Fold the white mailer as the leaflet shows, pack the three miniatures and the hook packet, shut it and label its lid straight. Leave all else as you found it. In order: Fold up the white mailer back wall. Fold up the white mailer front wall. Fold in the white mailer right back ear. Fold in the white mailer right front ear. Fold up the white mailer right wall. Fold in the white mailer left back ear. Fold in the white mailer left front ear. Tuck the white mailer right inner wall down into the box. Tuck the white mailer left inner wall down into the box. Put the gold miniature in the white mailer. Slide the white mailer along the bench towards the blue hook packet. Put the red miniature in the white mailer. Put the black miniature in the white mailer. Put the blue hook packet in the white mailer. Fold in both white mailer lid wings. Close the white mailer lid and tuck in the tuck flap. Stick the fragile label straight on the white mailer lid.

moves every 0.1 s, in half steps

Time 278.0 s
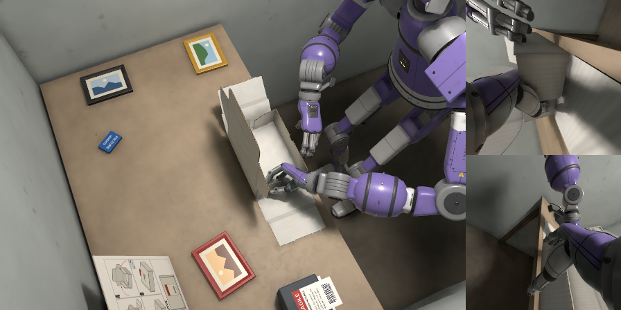C564 R558808418477595480520484403096t515487623i521605625m504607625r487607621e589788516 L531813379425560473533499406000t515462624i521451625m504450625r488451622e643762351

L503506500497500508500
hold
hold
Rr499502500
hold
hold
hold
hold
hold
hold
Rr499501499
hold
hold
Rr499501500
hold
hold
Rr499500500
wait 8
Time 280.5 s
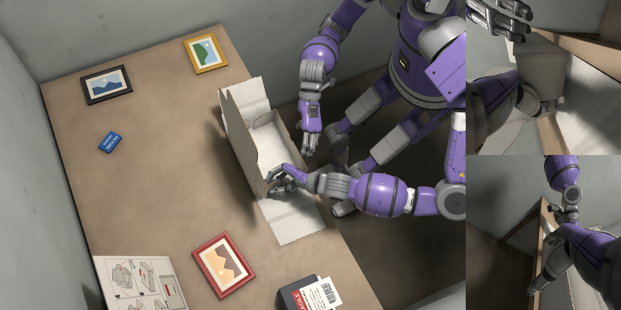C564 R558808418477595479520484403096t515487623i521605625m504607625r487607621e589788516 L531812379424559473533500406000t515463624i521451625m504450625r488451622e643762351

hold
Rr499500500 Lm501503499r500504498
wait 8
Rr499499500
hold
hold
hold
hold
hold
hold
hold
Rr499500501 L502508501
L502510501
R503500500
R506500502 L502510501496502505500
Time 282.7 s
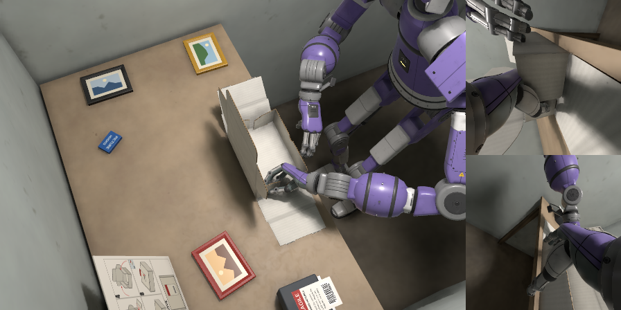C564 R558808418476595479520484403096t515487623i521605625m504607625r487607622e589788516 L531813379424559473533500406000t515463624i521451625m505450625r487451622e643762351

R509500504
R508500509r501500499
R506498515
R507496520
R506496522
